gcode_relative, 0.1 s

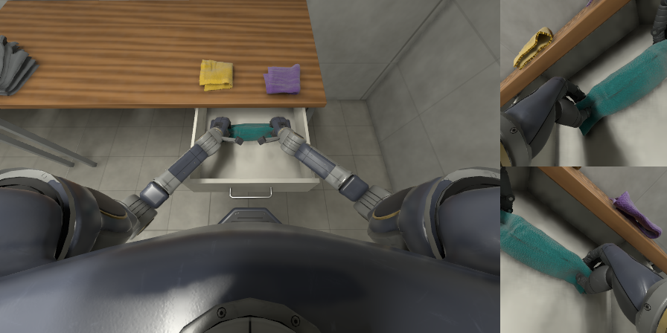R 533 -106 673, 23 9 -97, 97 7 24, 9, tips 19 40 122, 21 65 126, 4 62 126, -13 57 121, -28 57 109. L 532 101 672, 23 -9 -97, -97 7 -24, 8, tips 18 -40 122, 20 -64 126, 4 -61 126, -13 -57 121, -28 -56 109. Base. Head 0 69. Camera 88 0 1378, 36 0 -93, 0 -100 0

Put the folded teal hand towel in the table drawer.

T1 G91 G1 X-0.1 Y-0.1 Z-1.2 A0.1 B2.0 C-0.2 S0.1
T1 M100 (thumb) 0.0 1.3 -0.6
T2 G91 G1 X-0.1 Y0.3 Z-1.3 A0.2 B2.0 C-0.1 S0.0
